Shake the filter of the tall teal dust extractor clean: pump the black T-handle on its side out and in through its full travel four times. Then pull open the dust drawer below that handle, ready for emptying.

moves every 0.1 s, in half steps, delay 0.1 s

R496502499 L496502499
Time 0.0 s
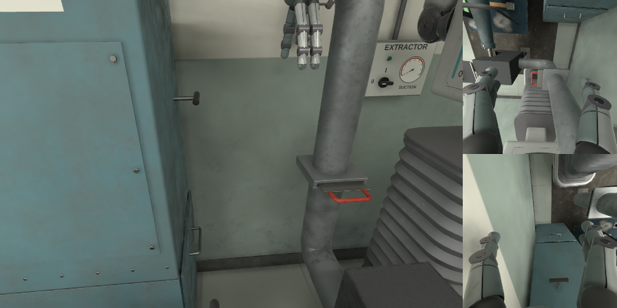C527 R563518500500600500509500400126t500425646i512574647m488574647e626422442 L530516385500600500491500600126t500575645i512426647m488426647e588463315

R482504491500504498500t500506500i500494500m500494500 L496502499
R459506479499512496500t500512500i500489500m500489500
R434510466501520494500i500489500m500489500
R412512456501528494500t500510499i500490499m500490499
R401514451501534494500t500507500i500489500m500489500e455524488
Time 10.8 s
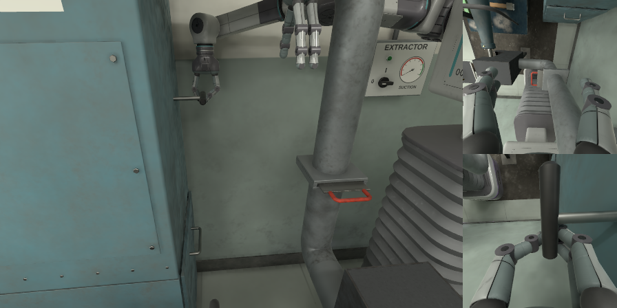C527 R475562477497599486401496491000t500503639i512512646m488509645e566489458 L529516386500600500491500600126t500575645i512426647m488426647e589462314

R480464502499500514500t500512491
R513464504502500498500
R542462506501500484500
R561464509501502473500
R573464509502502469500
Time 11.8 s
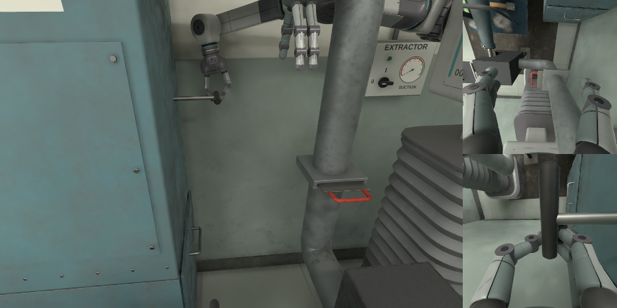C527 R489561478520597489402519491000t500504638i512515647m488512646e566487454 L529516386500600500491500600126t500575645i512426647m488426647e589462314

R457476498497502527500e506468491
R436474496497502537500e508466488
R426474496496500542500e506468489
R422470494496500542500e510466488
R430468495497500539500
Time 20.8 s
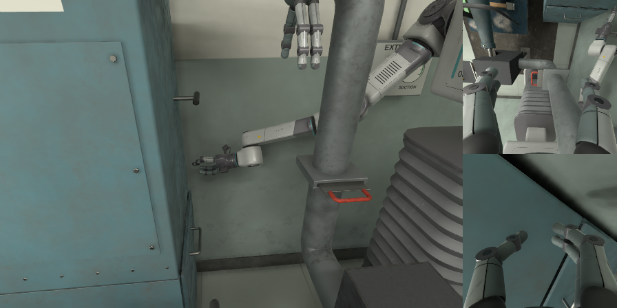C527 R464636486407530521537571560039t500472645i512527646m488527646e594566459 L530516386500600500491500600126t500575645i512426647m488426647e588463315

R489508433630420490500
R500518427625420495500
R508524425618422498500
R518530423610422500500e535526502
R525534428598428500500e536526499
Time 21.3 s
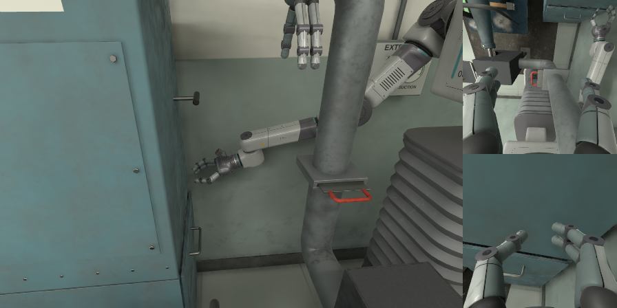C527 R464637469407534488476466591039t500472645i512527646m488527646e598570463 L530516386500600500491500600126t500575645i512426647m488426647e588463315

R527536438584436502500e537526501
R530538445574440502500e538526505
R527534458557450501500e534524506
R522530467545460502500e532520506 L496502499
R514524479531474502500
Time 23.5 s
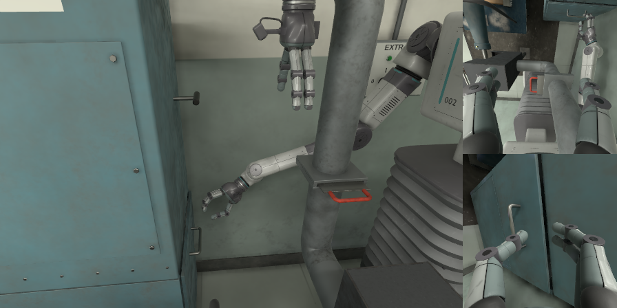C527 R476667450424555466442419500039t500472645i512527646m488527646e605593468 L529535385500600500491500600126t500575645i512426647m488426647e581488311

R496548499e522564508 L496546499e491548483
R496546499e524564510 L496544499e489548484
R498546498500500498500e524564510 L496544499e489548484
R498548500e522562510 L496544499e489548484
R498548500e521562512 L498546500e487550484
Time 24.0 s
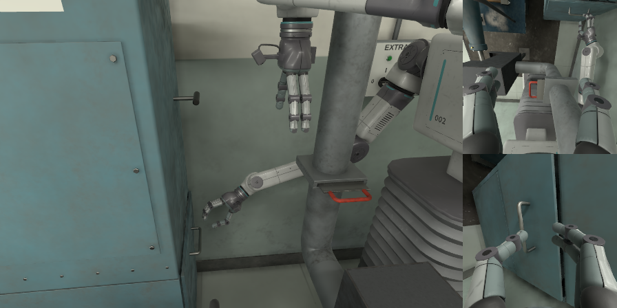C527 R476678450424555466441419500039t500472645i512527646m488527646e606607469 L529546385500600500491500600126t500575645i512426647m488426647e577503308

R496544499e521560512 L498542500e487550484
R496544499e521560512 L498542498e487550484
R496544499500500502500e521560512 L500542498e485554485
R496540499e521562514 L500538500e483554487
R496526499e525562516 L500528500e484550489
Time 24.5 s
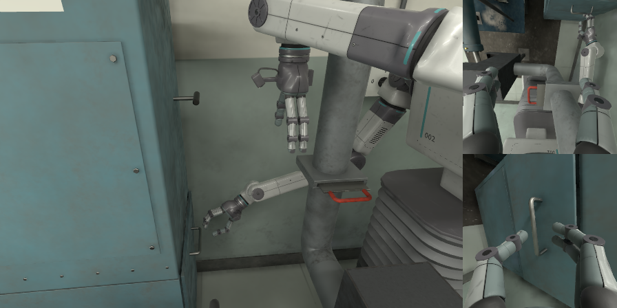C527 R476689450424555466441419500039t500472645i512527646m488527646e607622471 L529557385500600500491500600126t500575645i512426647m488426647e573518306

R496514501e521542514 L500514498500500500500e490534492
R496504499e516518511 L500502500e497514494
Re512500508
hold
L496510499500500500500
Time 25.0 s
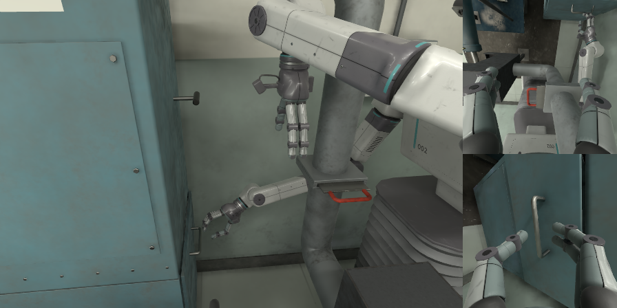C527 R475691450424555466442419500039t500472645i512527646m488527646e609630474 L530559386500600500491500600126t500575645i512426647m488426647e570525305

hold
R489514498504500497500t500505500i500496500m500495500
R473528495509504492500
R460536491514508489500t500505500i500496500
R459540487515510485500t500505500i500496500m500495500
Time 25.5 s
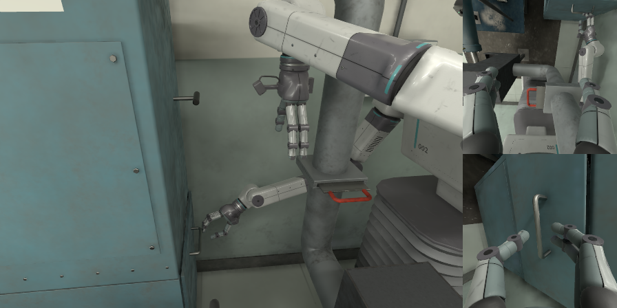C527 R473693450425557468440420499033t500475645i512525646m488524646e606629471 L530560386500600500491500600126t500575645i512426647m488426647e570526305

R465534488515510485500t500505500i500496500m500496500
R470528491517510484500t500505500i500496500m500496500 L498504498
R477524494514508487500t500505500i500496500m500495500
R483518495t500505500i500496500
R489514496504502497500t500505500i500496500m500496500
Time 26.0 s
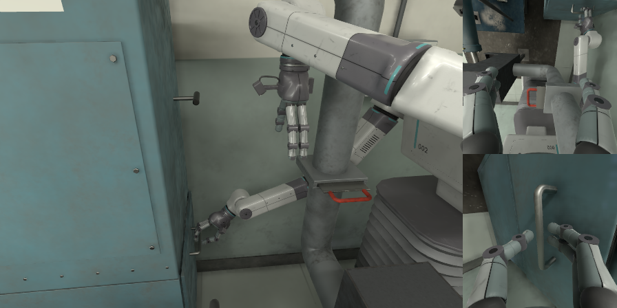C527 R465700448430569482430429494020t500482645i512520646m488518646e591622458 L530560385500600500491500600126t500575645i512426647m488426647e570526305

Rt500505500i500496500m500495500
Rt500505500i500496500
R498508500t500505500i500496500m500495500
Rt500505500i500496500m500495500
Rt500499500i500496500m500495500
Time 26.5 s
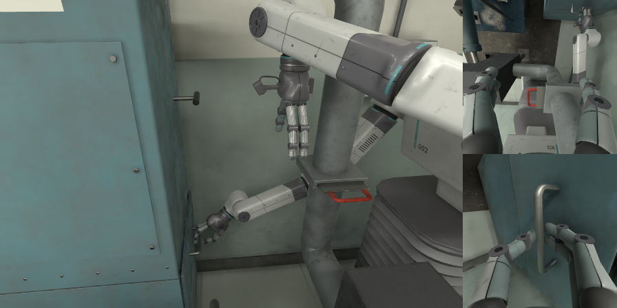C527 R464701448431571484429429493007t500489646i512514646m488512646e589621456 L530560385500600500491500600126t500575645i512426647m488426647e570526305

Ri500496500m500495500
Rt500505498i500498499m500497499
R500506500t500518492i500490495m500489494
R506506501t500527485i500482491m500481490
R516506501t500529482i500477488m500477487
R533504502i500476488m500476487
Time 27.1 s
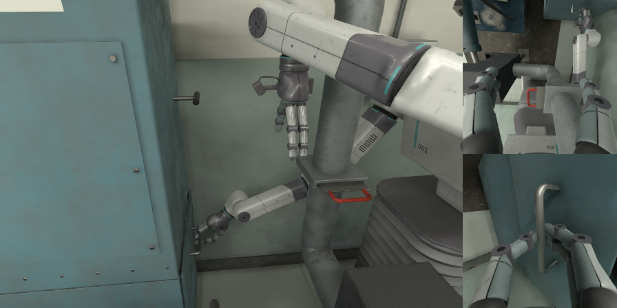C527 R464702448431570484429429493000t500493645i512511646m488508646e589621456 L529560385500600500491500600126t500575645i512426647m488426647e570526305

R554502504t500527482i500477488m500477487
R574498506t500525483
R591498509
R603498509
R610498512
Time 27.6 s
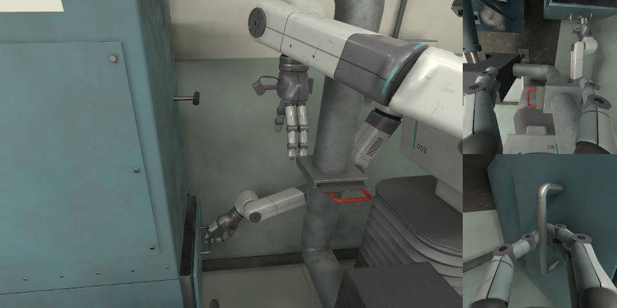C527 R477702449431571484429430494000t500496644i512511646m488509646e605629458 L529560386500600500491500600126t500575645i512426647m488426647e570526305

R612498511
R614496511e632516508
R616496511
R616496511
R614496511
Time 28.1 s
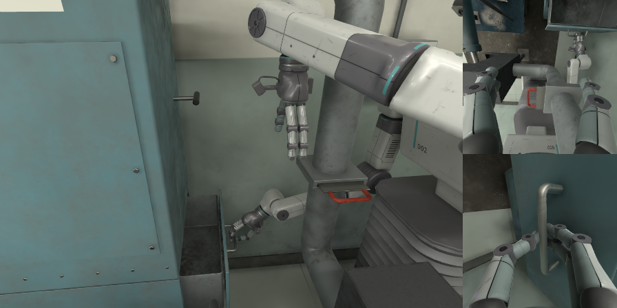C527 R503703451431571484429430494000t500497643i512511646m488509646e633635460 L529560385500600500491500600126t500575645i512426647m488426647e570526305

R614496511
R614496511
R614496511
R614496513
R610496512
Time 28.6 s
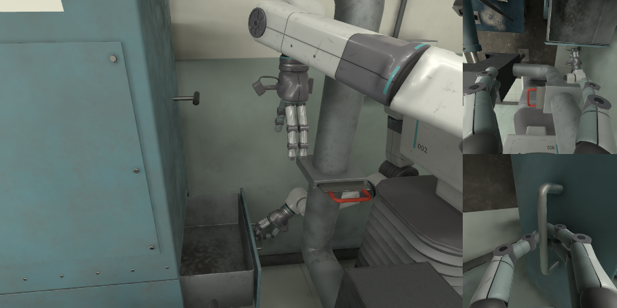C527 R529703454431571484429430494000t500497643i512511646m488509646e658632463 L529560385500600500491500600126t500575645i512426647m488426647e570526305

R598496510
R583496509
R569496507
R554496506
R542496506
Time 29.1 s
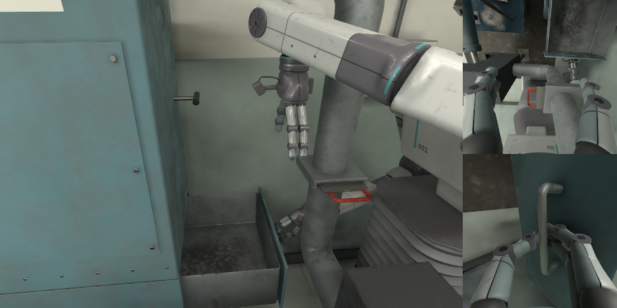C527 R549703456431571484429430493000t500497643i512511646m488508646e676625465 L529560385500600500491500600126t500575645i512426647m488426647e570526305

R533494504
R529496505
R525496503
hold
hold
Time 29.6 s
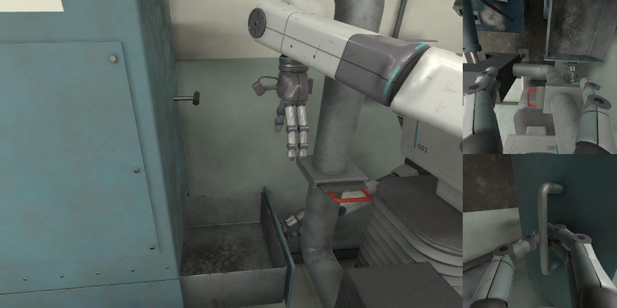C527 R554703456431570484430429493000t500497643i512512646m488509646e680622465 L529560385500600500491500600126t500575645i512426647m488426647e570526305

hold
R509494502t500514492i500486494m500486494
R500494502t500501500i500499500m500498500
R498494500t500499500i500501500m500501500
Rt500499500i500502500m500502500
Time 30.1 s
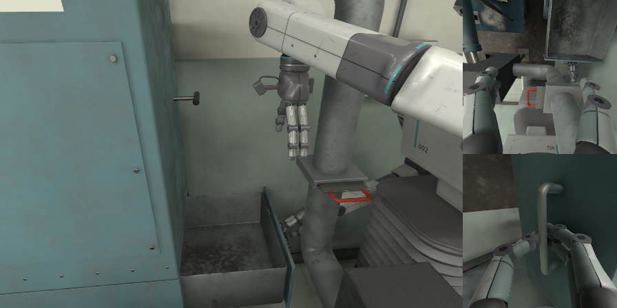C527 R554702456431571484429430493000t500495644i512512647m488510647e679623465 L530560386500600500491500600126t500575645i512426647m488426647e570526305

R500496502t500499499i500502499m500502499
Rt500500498i500502499m500502499
R502498502t500491499i500507499m500507499
Rt500483499i500514499m500514499 L498502500
R502498502t500476500i500516500m500519499
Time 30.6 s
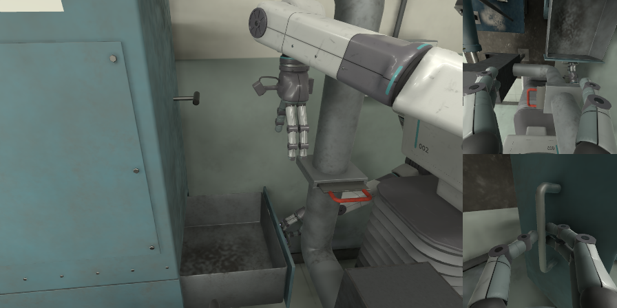C527 R555701456431571484429429493012t500488644i512518646m488516647e680622466 L529560385500600500491500600126t500575645i512426647m488426647e570526305

R504498501t500485501i500510501m500512500
R511490502t500494501i500502500m500505500
R515480503m500499500
R519466505i500498500
R523452504
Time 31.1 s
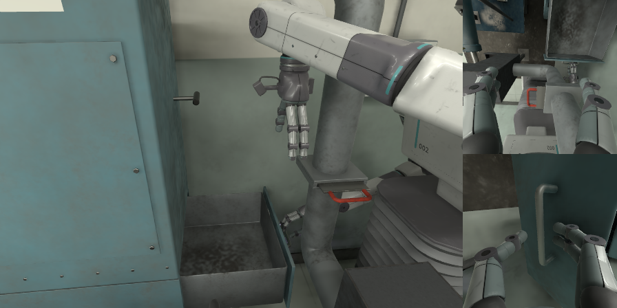C527 R557698457431571484429429493041t500471645i512528646m488529646e683620466 L530560385500600500491500600126t500575645i512426647m488426647e570526305

R519436505
R513426504
R507426503e539468501
R504436499
R500462500
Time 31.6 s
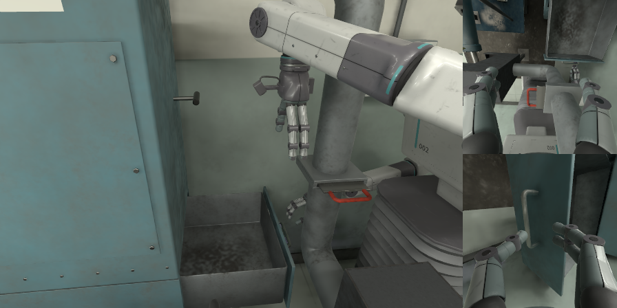C527 R562680458431571484429429493040t500471645i512528647m488528646e691614468 L530560385500600500491500600126t500575645i512426647m488426647e570526305

L496502499
hold
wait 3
R498504498
R498506498
hold
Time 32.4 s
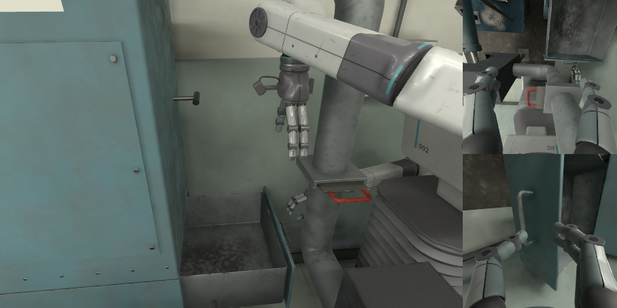C527 R562677458431571484429429493040t500471645i512528647m488528646e692613468 L530560385500600500491500600126t500575645i512426647m488426647e570526305

hold
R498502498
hold
hold
hold
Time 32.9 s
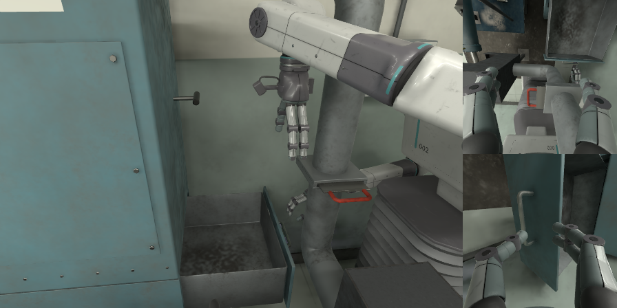C527 R562677458431571484429429493040t500471645i512528647m488528646e692613468 L530560385500600500491500600126t500575645i512426647m488426647e570526305

hold
hold
hold
hold
hold
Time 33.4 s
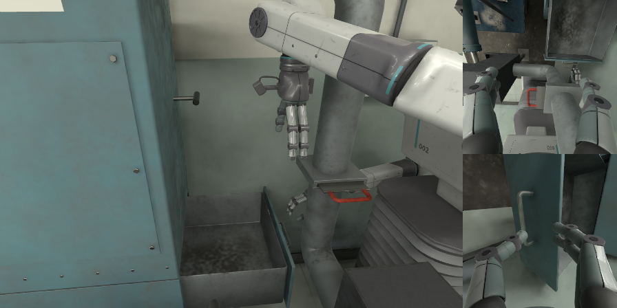C527 R562677458431571484429429493040t500471645i512528647m488528646e692613468 L530560385500600500491500600126t500575645i512426647m488426647e570526305

done
